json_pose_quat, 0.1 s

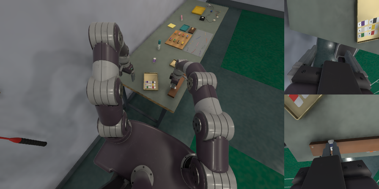R 555 32 39, 0 -2 -100, 100 -2 0, 11. L 418 362 118, 0 0 -100, 0 -100 0, 94. Camera 3 31 745, 45 23 -86, 45 -89 0
{"right": {"position": [0.555, 0.032, 0.039], "rotation": [0.009, 0.714, 0.700, -0.006], "gripper": 0.011}, "left": {"position": [0.418, 0.362, 0.118], "rotation": [0.001, 1.000, 0.000, -0.001], "gripper": 0.094}}

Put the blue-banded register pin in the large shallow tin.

{"right": {"position": [0.555, 0.032, 0.033], "rotation": [0.010, 0.714, 0.701, -0.008]}, "left": {"rotation": [0.000, 1.000, 0.000, -0.001]}}
